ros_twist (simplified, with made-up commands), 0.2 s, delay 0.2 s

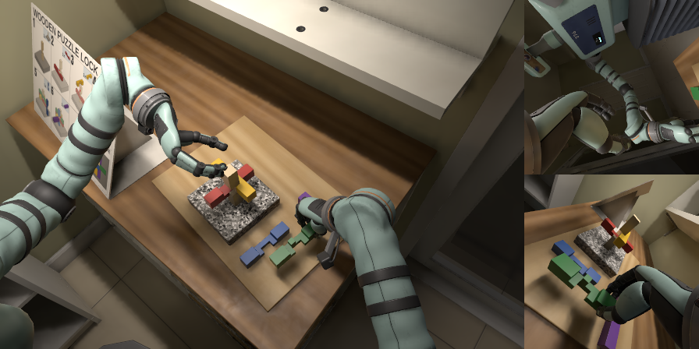R 548 27 812, 0 0 -100, 18 98 0, 19, tips 13 21 105, 18 52 106, 3 53 105. L 466 156 1029, 53 -73 -43, 71 66 -25, 45, tips 13 -11 105, 17 -68 106, 3 -69 105. Base. Camera 270 -148 1507, 38 40 -84, 66 -75 -6

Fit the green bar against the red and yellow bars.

right_twist: {linear: {x: -0.031, y: 0.037, z: 0.045}, angular: {x: 0.34, y: 0.73, z: -0.25}}
right_gripper: {position: 0.004}
right_thumb: {thumb_x: 0.000, thumb_y: 0.000, thumb_z: 0.000}
right_index: {index_x: 0.000, index_y: 0.000, index_z: 0.000}
right_middle: {middle_x: 0.000, middle_y: 0.000, middle_z: 0.000}
left_twist: {linear: {x: -0.002, y: 0.000, z: 0.001}, angular: {x: 0.00, y: 0.00, z: 0.00}}
left_gripper: {position: 0.045}
left_thumb: {thumb_x: 0.000, thumb_y: 0.000, thumb_z: 0.000}
left_index: {index_x: 0.000, index_y: 0.000, index_z: 0.000}
left_middle: {middle_x: 0.000, middle_y: 0.000, middle_z: 0.000}
cmd_vel: {linear: {x: 0.000, y: 0.000}, angular: {z: 0.00}}
